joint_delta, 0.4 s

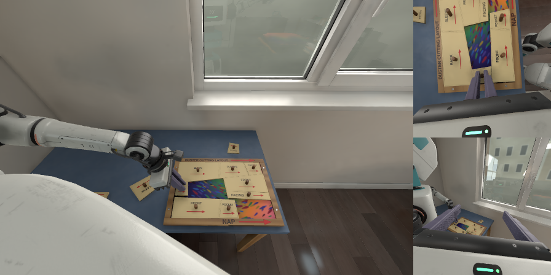R joints 88 134 -67 110 -3 80 -64, 254 -394 523, 58 80 -13, 80 -59 -8, 128. L joints 66 77 -98 131 -115 53 -1, 330 236 49, 15 -27 -95, -87 -50 0, 12. Torso joints 397. Base. Head 26 46. Camera 142 35 587, 62 31 -72, 44 -90 0

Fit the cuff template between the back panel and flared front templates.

L481498491488479479499488 B500500500 E499499
